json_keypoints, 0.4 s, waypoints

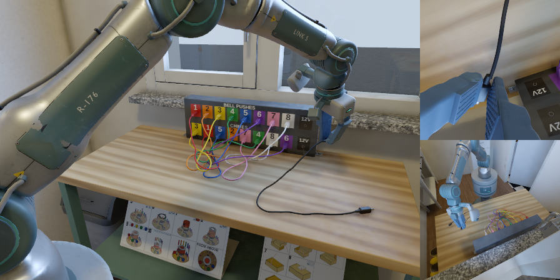R 760 -194 131, 36 7 -93, 33 92 19, 10. Base. Camera -7 -451 460, 68 61 -40, 65 -76 -3
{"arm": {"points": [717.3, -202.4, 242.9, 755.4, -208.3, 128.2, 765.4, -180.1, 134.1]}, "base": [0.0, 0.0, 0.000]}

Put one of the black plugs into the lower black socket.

{"arm": {"points": [780.9, -129.4, 243.4, 817.4, -115.8, 129.5, 815.1, -96.2, 132.8]}, "base": [0.0, 0.1, 0.000]}
